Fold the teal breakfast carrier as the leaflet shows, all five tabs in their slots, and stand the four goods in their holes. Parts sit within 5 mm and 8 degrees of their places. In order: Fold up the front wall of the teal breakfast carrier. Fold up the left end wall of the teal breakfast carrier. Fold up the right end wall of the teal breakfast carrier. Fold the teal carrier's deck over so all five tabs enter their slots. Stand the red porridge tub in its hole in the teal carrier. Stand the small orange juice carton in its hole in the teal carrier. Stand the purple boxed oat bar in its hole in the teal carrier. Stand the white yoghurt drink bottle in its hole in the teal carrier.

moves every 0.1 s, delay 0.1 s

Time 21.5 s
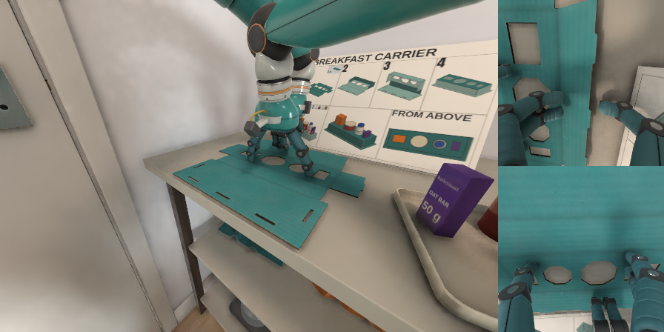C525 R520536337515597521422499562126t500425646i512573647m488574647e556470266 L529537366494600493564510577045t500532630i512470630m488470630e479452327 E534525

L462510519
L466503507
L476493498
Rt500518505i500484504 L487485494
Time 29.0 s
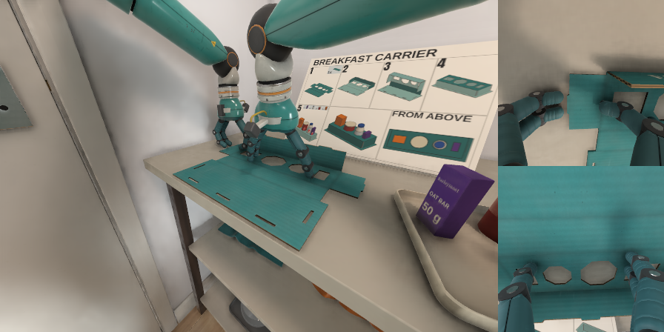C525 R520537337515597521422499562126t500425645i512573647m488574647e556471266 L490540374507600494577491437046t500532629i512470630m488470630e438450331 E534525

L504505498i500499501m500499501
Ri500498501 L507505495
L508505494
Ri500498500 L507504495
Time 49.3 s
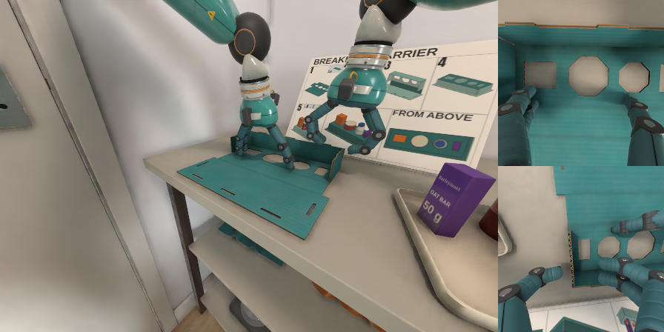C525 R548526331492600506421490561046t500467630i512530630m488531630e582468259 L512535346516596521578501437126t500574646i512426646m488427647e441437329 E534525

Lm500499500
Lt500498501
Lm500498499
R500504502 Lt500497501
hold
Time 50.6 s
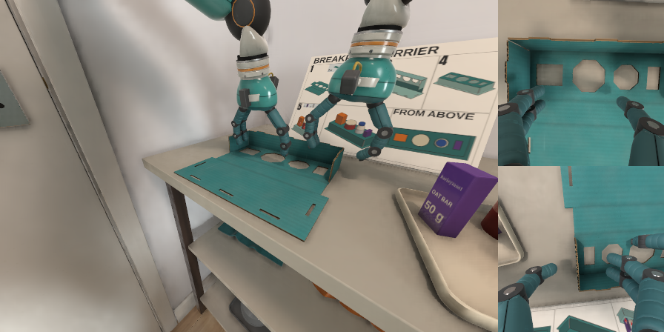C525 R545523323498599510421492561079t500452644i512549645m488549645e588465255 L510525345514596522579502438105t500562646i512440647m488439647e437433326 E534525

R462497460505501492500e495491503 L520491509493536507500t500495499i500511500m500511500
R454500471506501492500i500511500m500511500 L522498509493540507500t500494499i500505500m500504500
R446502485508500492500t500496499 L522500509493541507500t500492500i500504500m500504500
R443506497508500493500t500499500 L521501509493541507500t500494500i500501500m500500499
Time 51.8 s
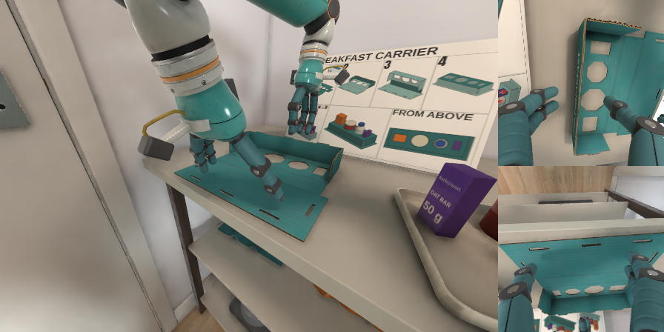C525 R498529308523591535421496562126t500425646i512574647m488574647e555465266 L535521355490598486441482421070t500544646i512457647m488457647e477449327 E534525

L500501501501500500500
hold
hold
hold
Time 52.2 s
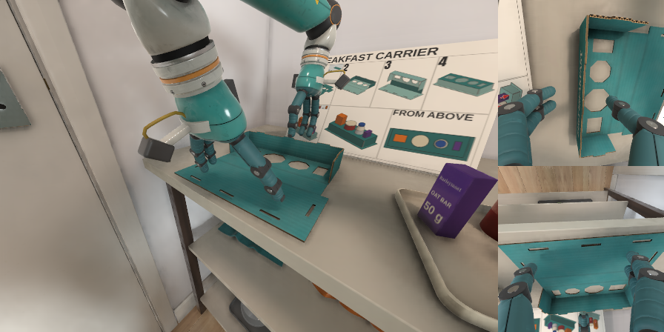C525 R498529308523590536421496562126t500425646i512574647m488574647e555465266 L535522356489598486440483422074t500546646i512455647m488455647e479450326 E534525

R500500500
R500499499
hold
hold
Lt500503500i500501500m500501500
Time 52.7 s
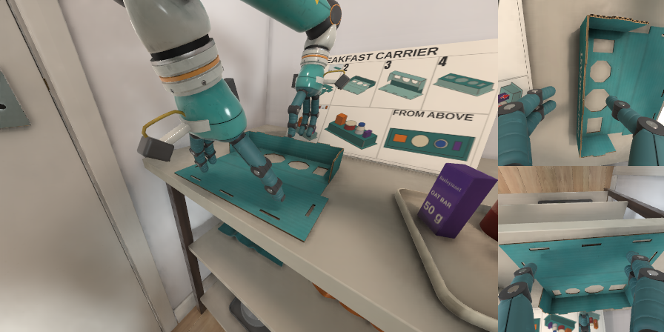C525 R498529308523590536421496562126t500425646i512574647m488574647e555464266 L535522356489599486440483422074t500546646i512455647m488455647e479450326 E534525

Lt500512500i500517500m500517500
Lt500512500i500516500m500516500
Lt500511500i500516500m500515500
Lt500509500i500514500m500514500
Lt500508500m500511500
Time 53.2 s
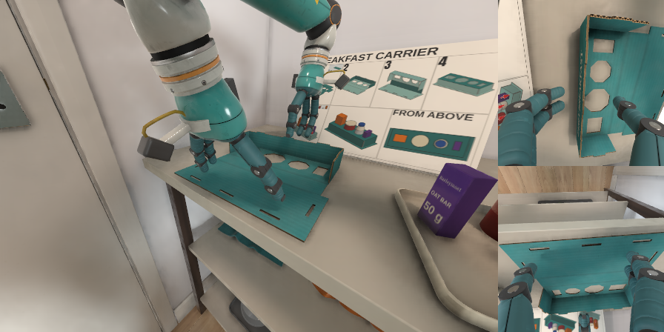C525 R498529308523590536421496562126t500425646i512574647m488574647e555464266 L535522356489599486440483422072t500558646i512470647m488469647e479450326 E534525

Lt500507500
hold
hold
hold
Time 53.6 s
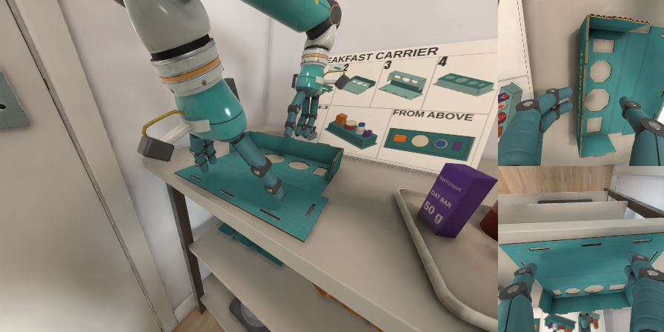C525 R498529308523590536421496562126t500425646i512574647m488574647e555464266 L535522356489598486440483422071t500568646i512480647m488480647e479450326 E534525

hold
R500500499 L501500499
R502500498 L502500499 B500502499
R504500498 L503500498 B500504499
R504501497 L504500498 B499506499
R504501496499499500500 L505500497 B499508498
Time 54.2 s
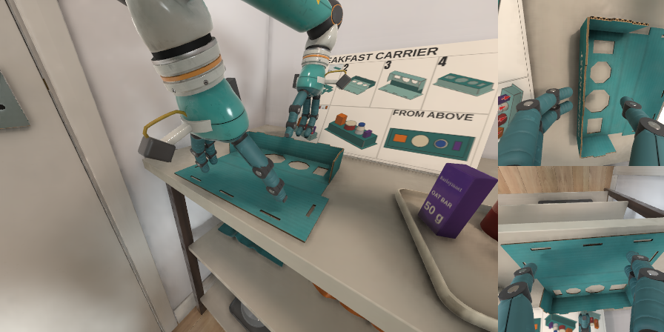C525 R499529308523590536421496562126t500425646i512574647m488574647e556464266 L536522356489598486440483422071t500568646i512480647m488480647e479450326 E534525

R506500495 L505500495 B500510498
R508500495e509496499 L506500495500499500500 B500511498
R509501495500500500500 L508501495 B499512497
R509500494 L508500494 B499513497
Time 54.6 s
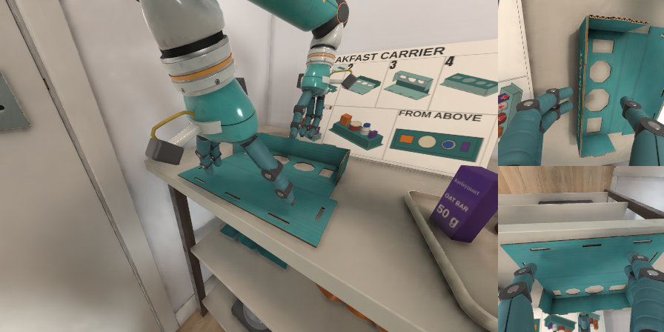C525 R501529306523591535421496561126t500425646i512574647m488574647e560464266 L538522354489598486440483422071t500568646i512480647m488480647e481450325 E534525

R509500492500499500500 L508499494 B499514497
R510500492 L509500494500499500500 B499514497
R511501493 L510501493 B499515496
R511500492 L510500493500499500500 B499516496
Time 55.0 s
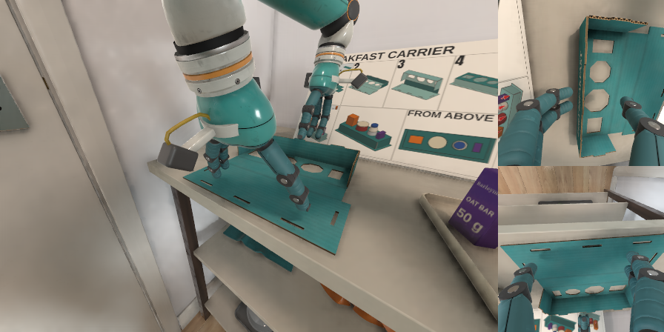C525 R506529303522591536420496560126t500425646i512574647m488574647e565463265 L542522351489598486441483421071t500568646i512480647m488480647e484451324 E534525

R511500492500499500500 L510501493 B499516496
R511500492 L509501494 B499516497
R512500492 L510500493500499500500 B500516497
R512500493 L510500493 B500516496
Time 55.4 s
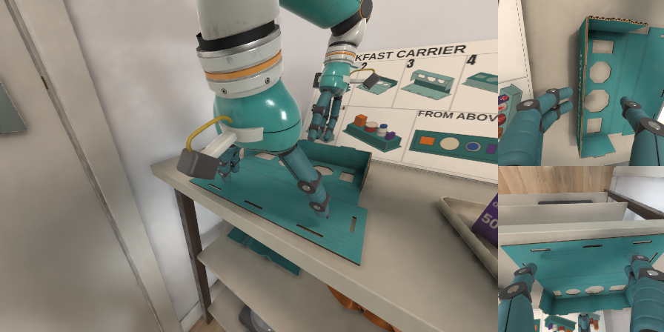C525 R511529299522591536419496559126t500425646i512574647m488574647e570463263 L546522348490598486442482421071t500568646i512480647m488480647e488452322 E534525

R511500493499499500500 L510500494 B499516496
R510500493 L509500494500499500500 B499515497
R509500493 L509500494 B499514497
R510500494 L509500495 B499512497
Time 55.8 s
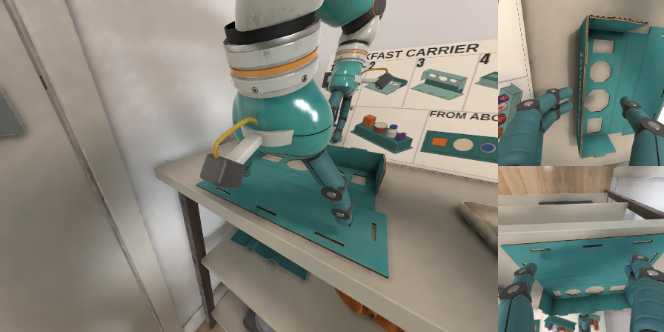C525 R515529296521591536419496558126t500425646i512574647m488574647e576463261 L551522345490598486443482420071t500568646i512480647m488480647e491452320 E534525

R509500495500499500500 L508501495 B499511497
R508500495 L506500496 B500510498
R506500496 L505500496 B500509498
R505501497 L505500498500499500500 B499507498
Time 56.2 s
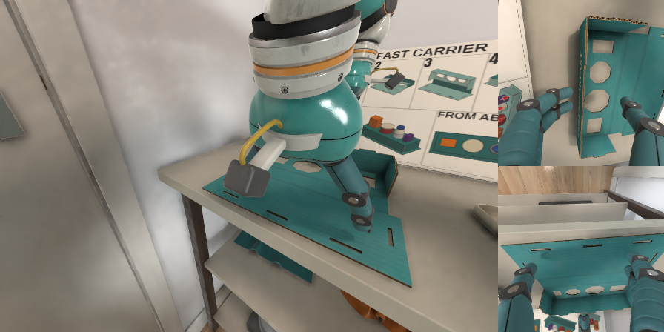C525 R519528294521591536418496558126t500425646i512574647m488574647e579463260 L554522344490598486443482420071t500568646i512480647m488480647e494453319 E534525

R504500497 L504500498 B499506499
R503500497 L502500497 B500504499
L501500499
hold
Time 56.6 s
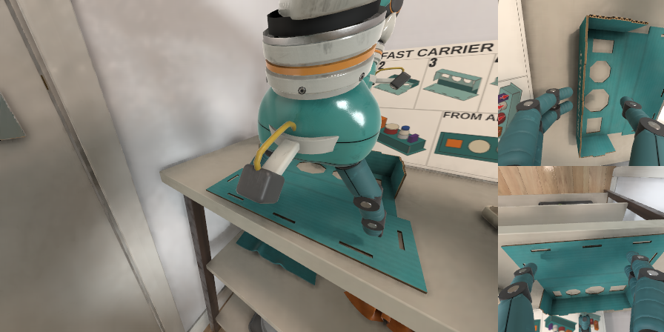C525 R521529293521591536418496558126t500425646i512574647m488574647e582463259 L556522342490598486444482419071t500568646i512480647m488480647e496454318 E534525

hold
hold
hold
L500500500
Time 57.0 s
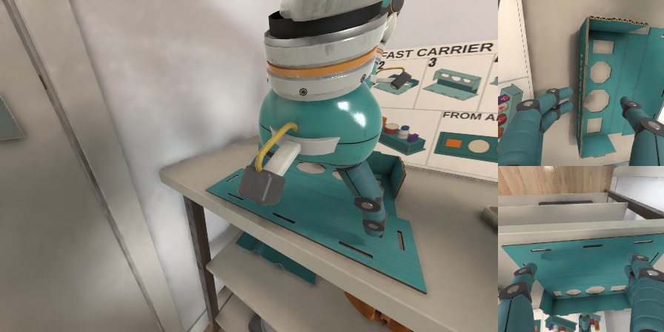C525 R521529292521591536418496558126t500425646i512574647m488574647e581463259 L556522342490598486444482419071t500568646i512480647m488480647e496454318 E534525

hold
hold
hold
Le502495498
Le503492497
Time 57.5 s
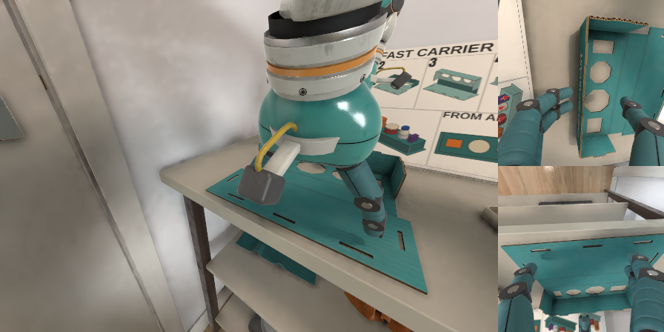C525 R521529292521591536418496558126t500425646i512574647m488574647e581463259 L556522342490598485444482419071t500568646i512480647m488480647e496453318 E534525

Le504491496
hold
L500499501
hold
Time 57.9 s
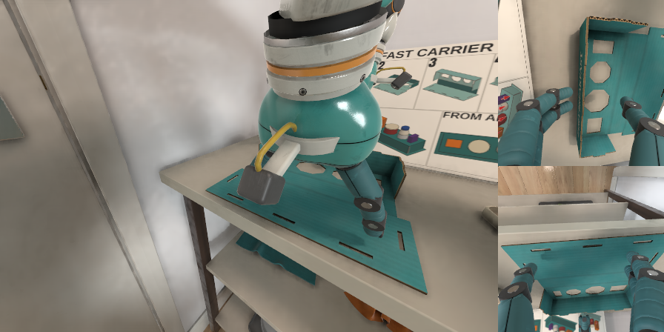C525 R521529292521591536418496558126t500425646i512574647m488574647e581463259 L556522342490598486444482419071t500568646i512480647m488480647e497450316 E534525

hold
hold
E489502
E467506
E446511
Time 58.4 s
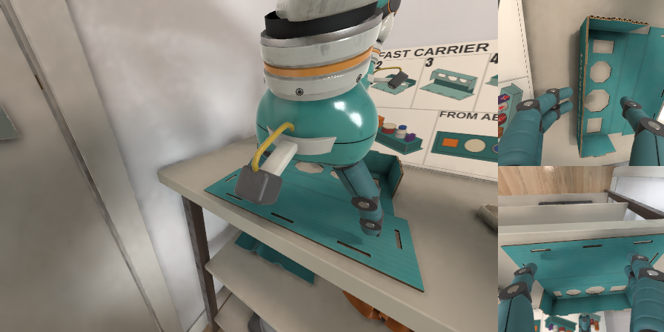C525 R519529293520591537417496556126t500425646i512574647m488574647e581463261 L553522343490598485445482418071t500568646i512480647m488480647e495450316 E533526

E442511
E458508
hold
hold
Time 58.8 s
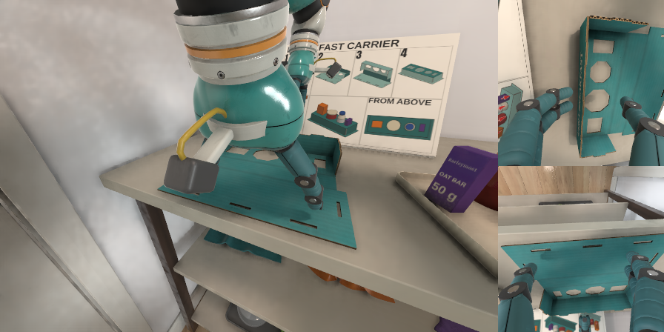C528 R504528295512591540407496537126t500425646i512574647m488574647e571462277 L527521352493598484464482408071t500568646i512480647m488480647e476449313 E521528

hold
hold
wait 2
R499509502500499500500 L497511498500499500500
R498517503 L495520496
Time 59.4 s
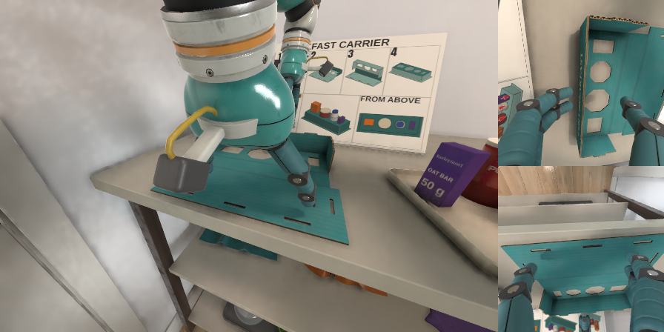C528 R503528295511591540406496535126t500425646i512574647m488574647e570462278 L524521352494598483466482408071t500568646i512480647m488480647e474449312 E520528

R498517502500499500500 L496520495
R499510501 L498513496
R500507500 L499508497
R500507500 L499504497
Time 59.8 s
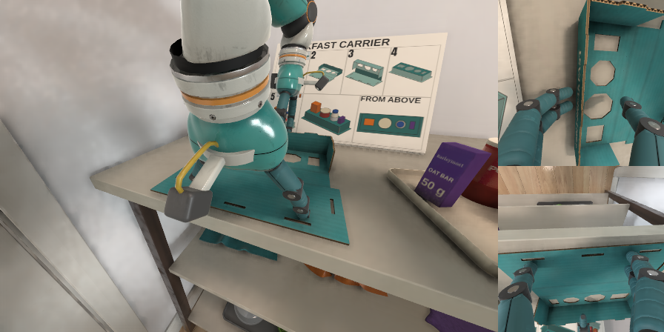C528 R503534296511591541406496534126t500424645i512574647m488574647e570465278 L523528351494598483467482407071t500568646i512480647m488480647e472452314 E520528

R501509500 L498502496
R502510500t500502501 L498500495e494491500
R502510499 L498494495
Rt500503501i500499500 L498489495
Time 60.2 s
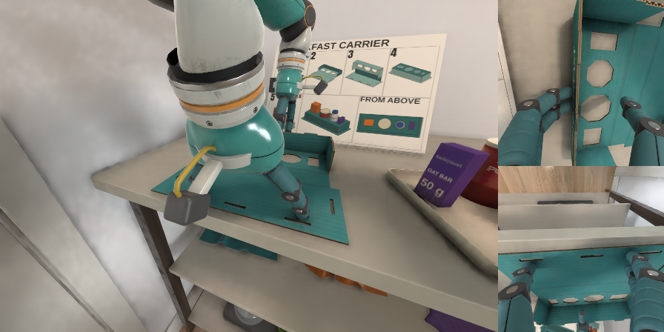C528 R502534297512590541406497534126t500423645i512575647m488574647e569466278 L522530349494598484467483407071t500568646i512480647m488480647e470450314 E520528

L498483493i500502499m500501499
Rt500504502 L497478490500500500500i500504498m500503498
Rt500504502 L495475486i500506498m500505498
L493474483i500508497m500507498
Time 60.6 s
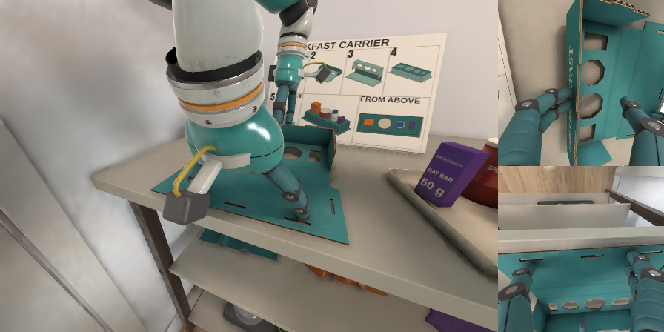C528 R502534296512591541406497534126t500423645i512575646m488574647e569466278 L521523346494599484467483407073t500568646i512478647m488478647e466443314 E520528

Rt500505502i500498501 L493477480i500510497m500509498
L492482479i500512496m500511498
L492487478
Rt500505502i500497501 L494493483
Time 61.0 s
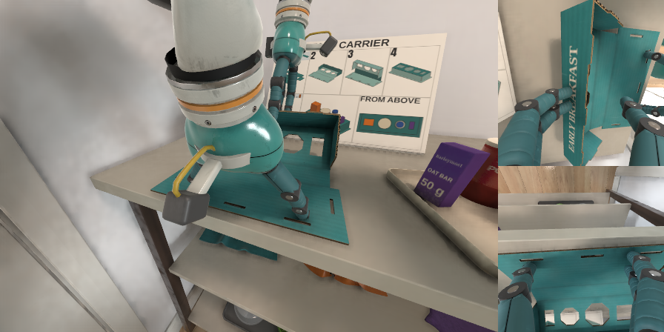C528 R502534296512591541406497534126t500423645i512575646m488574647e568466278 L519512338495599485466484407070t500568646i512481646m488481646e459434313 E520528

Rt500506502 L501504502i500494503m500496501e506502500
L508515522i500488505m500493502e521516502
L512526533i500488505m500491502
Ri500496502 L513533534i500491502m500492501
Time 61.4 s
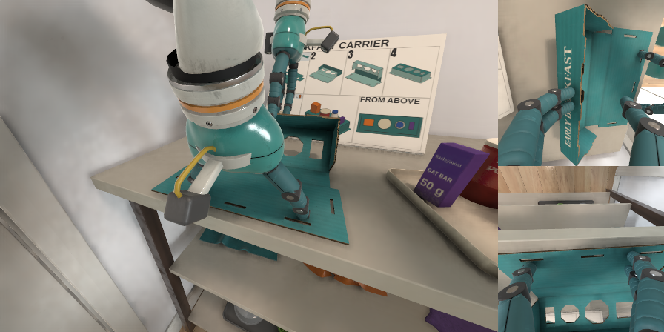C528 R502534297512590541406498534126t500423645i512575646m488574647e569466278 L519513339494599484466483407071t500568646i512480647m488481647e460434313 E520528

R501510500t500507503 L510537526i500500499m500499500
Ri500495502 L507536517i500504498m500503499
L503523509i500506498m500505499
Ri500495502 L501508504m500504499
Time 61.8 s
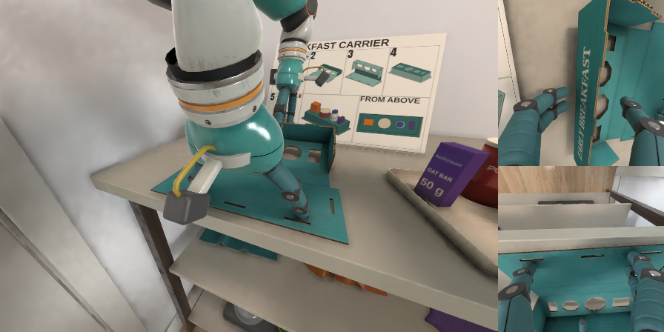C528 R502534297512590541406498534126t500424645i512575646m488574647e568466278 L523527350494598483467482407075t500568646i512476648m488476647e471450314 E520528

Rt500508503i500495502
Ri500494502
Rt500509503 Li500501500
hold
Ri500494503
Ri500493503 L501500502
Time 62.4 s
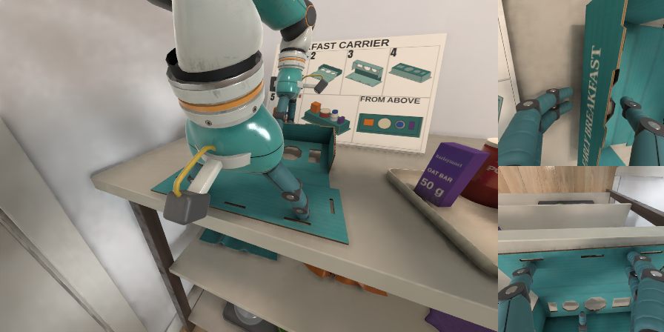C528 R502534297512591541406498534126t500423645i512575646m488574647e569466278 L523529351494598484467483407071t500568646i512480647m488480647e472452314 E520528

Rt500510504
hold
Ri500492503
Rt500510504
Rt500511504 L499503500
L498508497
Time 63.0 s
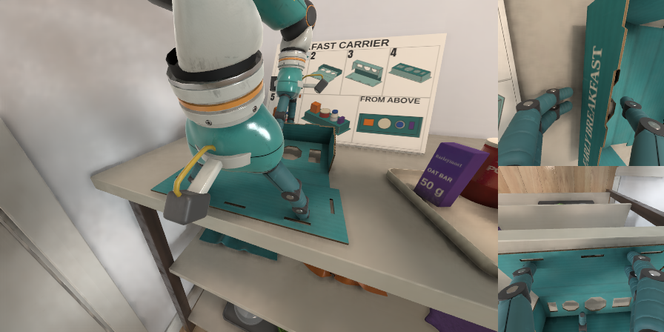C528 R502534297512591541406498534126t500424645i512575646m488574647e569466278 L523529351494598484467483407071t500568646i512480647m488480647e472452314 E520528

Ri500491504 L497509494
L496507491
L496501490
Rt500512504i500490503 L496495488
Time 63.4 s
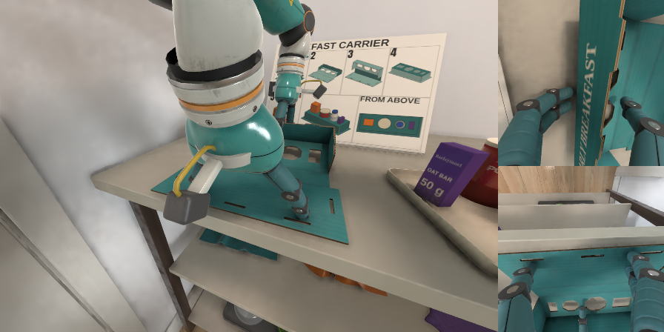C528 R502534297512591541406498534126t500424645i512575646m488574647e569466278 L522532349494598484467483407071t500568646i512480647m488480647e470451315 E520528

L496487490
L496480491
L496472490m500501500e489476498
L494467485e486470496
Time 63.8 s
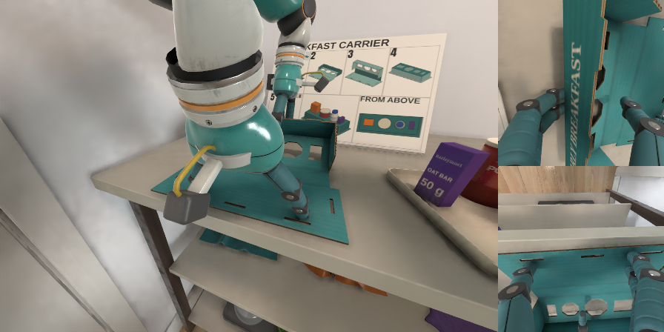C528 R502534296512591541406498534126t500424645i512575646m488574647e569466278 L520527343494599484467483407071t500568646i512480647m488480647e465445315 E520528

Rt500513505i500489504 L491465478498499501500i500501499m500503500
L489467472494499502500i500502499
L489472470490500504500m500504500
Ri500488504 L489478468488500505500i500504499m500505499
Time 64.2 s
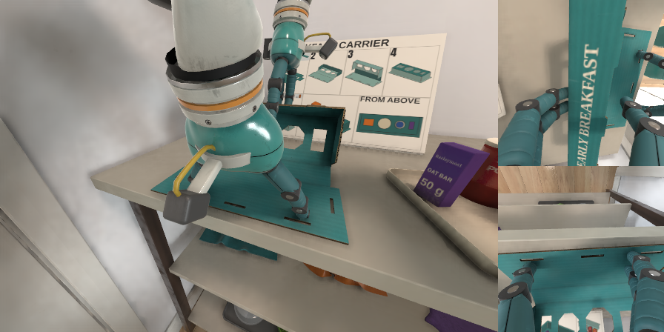C528 R502534297512591541406498534126t500424645i512575646m488574647e568466278 L517512334493598481467480408071t500568646i512480647m488480647e458433313 E520528

Rt500514504 L488484468487500505500m500505498
L488489467486500505500i500504499m500505497e493496499
Ri500487504 L489495469488500504500e494498500
L490499473492500503500e494497500
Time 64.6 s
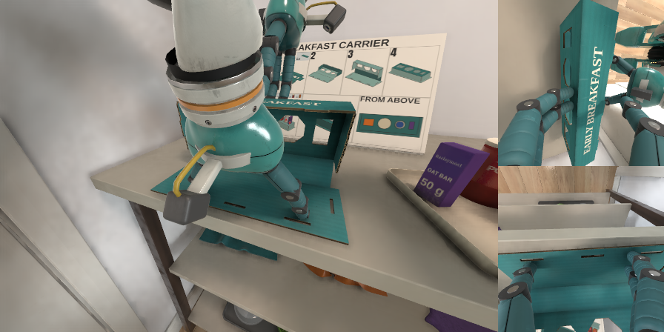C528 R502534296512591541406498534126t500424645i512575646m488574647e569466278 L512505321487593466469464412069t500568646i512481646m488482647e454430313 E520528

L493501481495500502500
Rt500515505 L497501492
Li500496501m500494503
Ri500486505 L500501501i500494502m500491504
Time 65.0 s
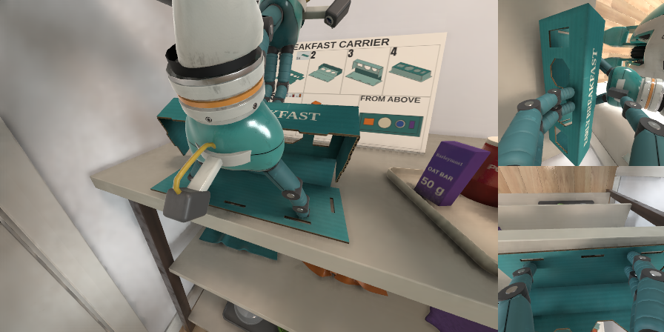C528 R502534297512591541406498534126t500424645i512575646m488574647e569466278 L509503310484589456470454417068t500568646i512482646m488484645e452428313 E520528

Li500493502m500489504
Rt500516505i500485505 Lm500494502
L500502501i500499500m500502499
Lt500491500i500498500m500506498
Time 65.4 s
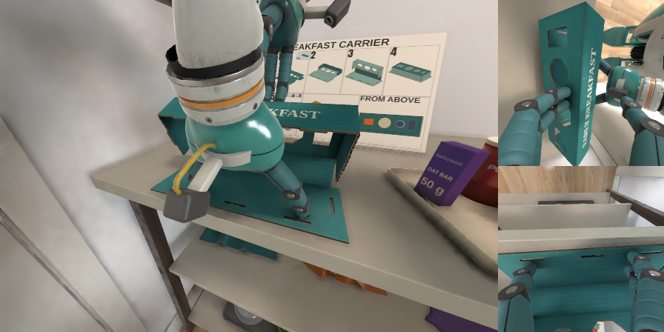C528 R502534297512591541406498534126t500424645i512575646m488574647e569466278 L509503310484589456470453417076t500568646i512476648m488474649e452428313 E520528

Lt500480502i500499499
Ri500484505 Lt500468503i500503499m500499498
Lt500469500i500505499m500507497
Lt500472498m500511497
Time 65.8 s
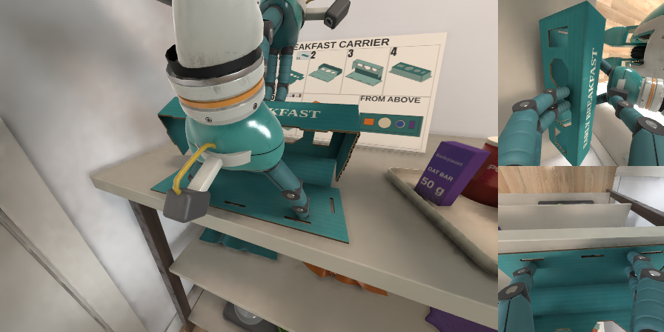C528 R502534297512591541406498534126t500424645i512575646m488574647e569466278 L509504310484589456470453417056t500549648i512476647m488476648e452428313 E520528

Rt500517506i500483505 Lt500478497i500508499m500509498
Li500505500m500508499
Li500501500m500505500
Lm500501501
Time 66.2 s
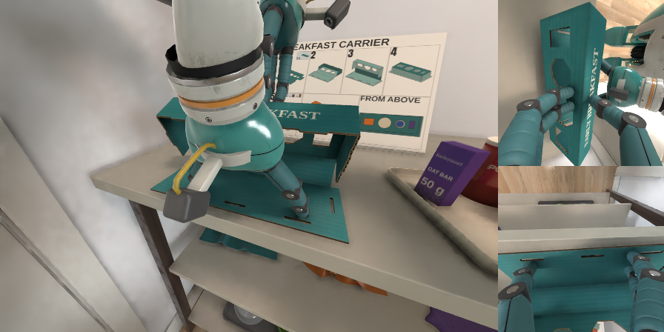C528 R502534297512591541406498534126t500424645i512575646m488574647e569466278 L509504310484589456470453417019t500518646i512482646m488484645e452428313 E520528

Ri500483505 Li500498500m500497502
Lt500497499m500493502
Lm500490502
Lm500490500
L500501500m500497499
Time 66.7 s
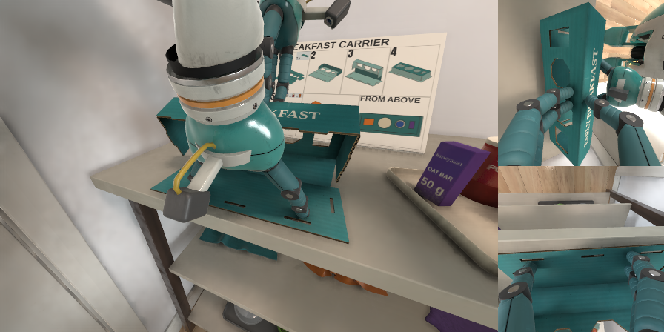C528 R502534297512591541406497534126t500424645i512575646m488574647e569466279 L509503310484588456470453417018t500515645i512481647m488479648e452428313 E520528

L498503497t500501500m500503499
L497506494m500506499
L497507494501500499500t500502501
R501510500i500482505 L498506495503500499500i500500501
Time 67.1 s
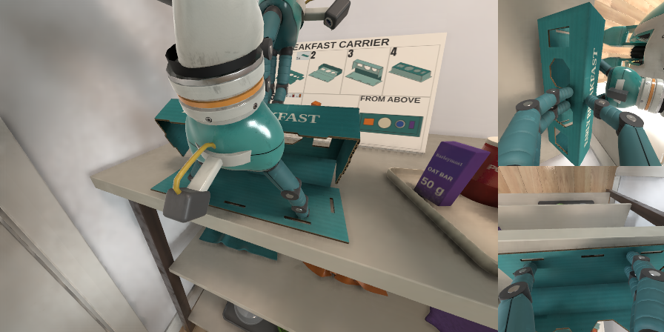C528 R502534297512591541406497534126t500424645i512575646m488574647e569466279 L508504309484589456470454417020t500516645i512480646m488477647e451428313 E520528

R501503500t500516505 L499504498
R503495498
R521493487496500503500i500486504
R542495474492500504500t500503501i500499501e550493486 Lt500496499i500499500
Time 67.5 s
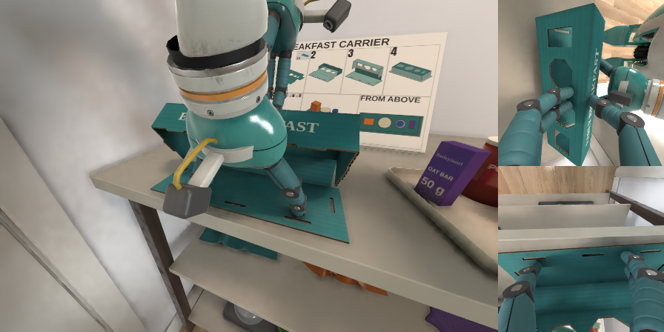C528 R503532296512591540406497534117t500434649i512563650m488574647e570465278 L508505307485590459470456415021t500519647i512481647m488480647e449427312 E520528

R553496467487499504500t500490497i500512497 L500502500500500500500t500493497
R556497467483499505500t500487496i500514496 L500502500t500491496i500500499
R558499469481500505500t500489496i500511496 Lt500491496
R560498471481500505500 Lt500491496i500503499m500501500
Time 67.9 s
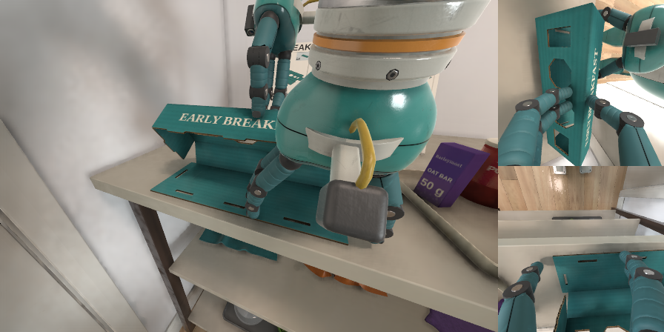C528 R524531283505597524406497533123t500431648i512568649m488574647e595463269 L507506307485590459470456415020t500516645i512479647m488480647e449428312 E520528

R557497474484500504500i500503499 Lt500491497i500504499m500503500
R550497478490500503500
R530498486495500501500
R511500495
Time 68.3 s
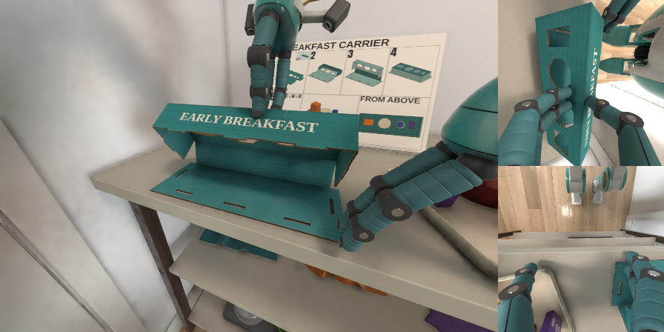C528 R548530271499600502406499534126t500425646i512574647m488574647e619460248 L507506307485590459469456415019t500515645i512479646m488479647e449428312 E520528

hold
hold
hold
hold
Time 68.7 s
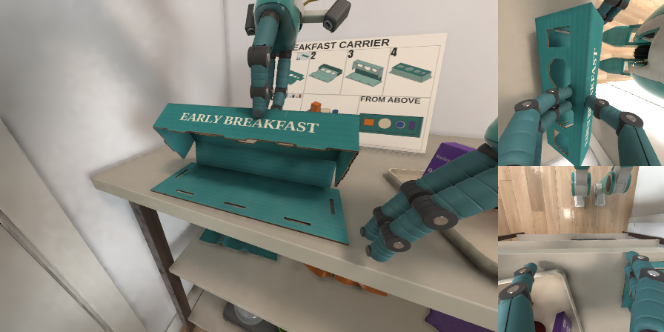C528 R551530270499600500406499534126t500425645i512574647m488574647e621459245 L507506307485590459469457415019t500515645i512479646m488479647e449427312 E520528

R500500501
hold
R500500501
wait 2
Rt500504500i500505498m500506497
Rt500501499i500507496m500507496
Rt500518506i500506497
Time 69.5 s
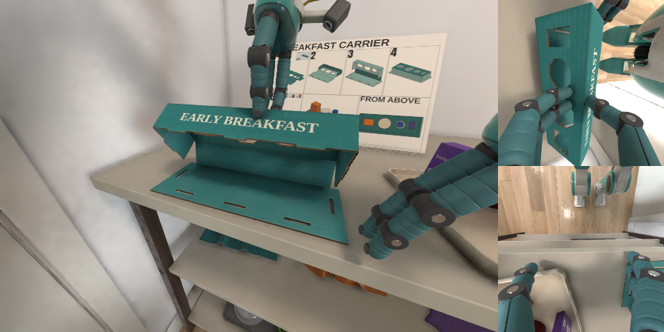C528 R551530270500600500406499534126t500427646i512576646m488577646e621459246 L507506307485590459469456415019t500515645i512479646m488479647e449428312 E520528

Rt500528507
Rt500528506
Rt500532501i500501500m500501500
Rt500533497
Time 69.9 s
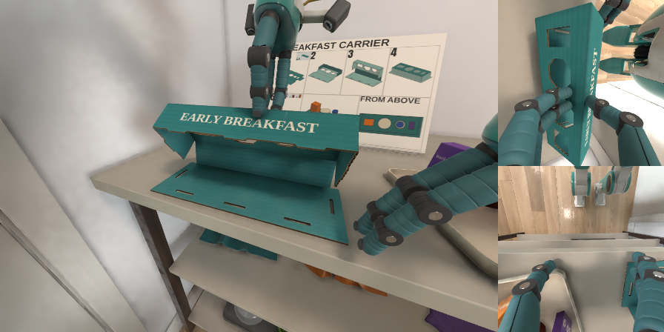C528 R551530270500600500406499534109t500455652i512581643m488581643e621459246 L507506307485590459469456415019t500515645i512479646m488479647e449428312 E520528

Rt500532494
Rt500530490
Rt500529487
Rt500527484
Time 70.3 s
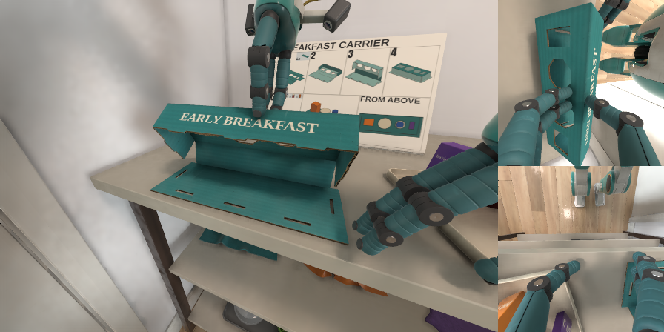C528 R551530270500600500406499534070t500495645i512582643m488582643e621459246 L507506307485590459469456415019t500515645i512479646m488479647e449428312 E520528

Rt500525480
R501500503t500518480
R506502514t500511481
R510505526t500506483
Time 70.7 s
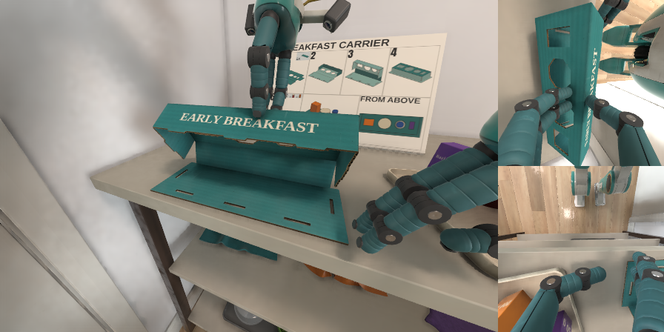C528 R551530271500600500406500534040t500524622i512582643m488582643e621459246 L507506307485590459469457415019t500515645i512479646m488479647e449428312 E520528

R510507531e496500505
R506507530
R501505521
R499504510t500500497
